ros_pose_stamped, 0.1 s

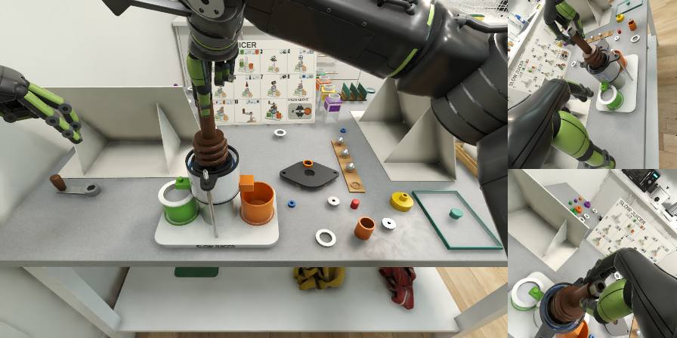R 510 89 1130, 2 8 -100, 98 20 4, 18, tips 15 28 124, 24 60 125, 6 62 125, -10 43 56, -22 42 51. L 391 319 1127, 0 0 -100, -57 82 0, 96, tips 15 10 124, 24 -104 125, 6 -104 125, -10 -40 66, -22 -39 59. Base. Head 0 41. Camera 107 3 1336, 75 0 -66, 0 -100 0
right_pose: {position: {x: 0.5099, y: 0.0890, z: 1.1300}, orientation: {x: -0.630, y: -0.775, z: -0.040, w: 0.018}}
right_gripper: {position: 0.0179}
right_thumb: {thumb_x: 0.0150, thumb_y: 0.0284, thumb_z: 0.1241}
right_index: {index_x: 0.0239, index_y: 0.0602, index_z: 0.1253}
right_middle: {middle_x: 0.0062, middle_y: 0.0624, middle_z: 0.1252}
right_ring: {ring_x: -0.0101, ring_y: 0.0434, ring_z: 0.0557}
right_little: {little_x: -0.0218, little_y: 0.0417, little_z: 0.0508}
left_pose: {position: {x: 0.3907, y: 0.3189, z: 1.1270}, orientation: {x: -0.300, y: 0.954, z: 0.001, w: 0.003}}
left_gripper: {position: 0.0960}
left_thumb: {thumb_x: 0.0149, thumb_y: 0.0098, thumb_z: 0.1235}
left_index: {index_x: 0.0237, index_y: -0.1038, index_z: 0.1249}
left_middle: {middle_x: 0.0064, middle_y: -0.1036, middle_z: 0.1254}
left_ring: {ring_x: -0.0096, ring_y: -0.0397, ring_z: 0.0664}
left_little: {little_x: -0.0216, little_y: -0.0393, little_z: 0.0593}
base: {forward: 0.0000, left: 0.0000, turn_left: 0.000}
head: {pan: 0.000, tilt: 0.722}

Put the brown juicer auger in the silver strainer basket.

right_pose: {position: {x: 0.5100, y: 0.0891, z: 1.1009}, orientation: {x: -0.630, y: -0.775, z: -0.039, w: 0.019}}
right_gripper: {position: 0.0030}
right_thumb: {thumb_x: 0.0175, thumb_y: 0.0558, thumb_z: 0.1135}
right_index: {index_x: 0.0211, index_y: 0.0468, index_z: 0.1205}
right_middle: {middle_x: 0.0060, middle_y: 0.0490, middle_z: 0.1191}
right_ring: {ring_x: -0.0100, ring_y: 0.0430, ring_z: 0.0556}
right_little: {little_x: -0.0211, little_y: 0.0409, little_z: 0.0517}
left_pose: {position: {x: 0.3909, y: 0.3190, z: 1.1270}, orientation: {x: -0.300, y: 0.954, z: 0.001, w: 0.003}}
left_index: {index_x: 0.0237, index_y: -0.1039, index_z: 0.1253}
left_ring: {ring_x: -0.0096, ring_y: -0.0397, ring_z: 0.0665}
left_little: {little_x: -0.0214, little_y: -0.0393, little_z: 0.0593}
base: {forward: -0.0001, left: 0.0001, turn_left: 0.000}
head: {pan: -0.002, tilt: 0.723}
